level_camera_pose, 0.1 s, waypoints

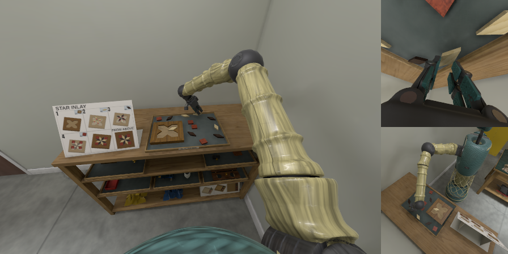R 65 543 901, 48 83 28, -52 1 86, 28. Camera 612, 0 62 78, 100 0 0
R516636475548583528448501586028

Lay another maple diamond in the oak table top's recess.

R503632461532583545417501556000
